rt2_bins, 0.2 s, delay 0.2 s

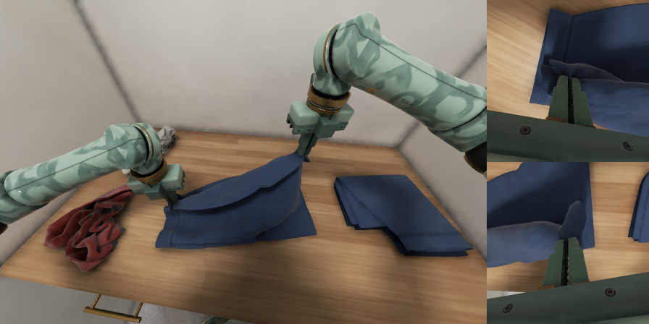R 475 -151 1048, 8 1 -100, 14 -99 0, 4. L 419 202 915, 8 0 -100, 13 -99 1, 3. Base. Head 0 46. Camera 171 0 1316, 70 0 -72, 0 -100 0

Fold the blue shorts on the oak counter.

0 114 127 130 128 131 128 251 123 128 131 128 133 126 254 128 128 128 128 128
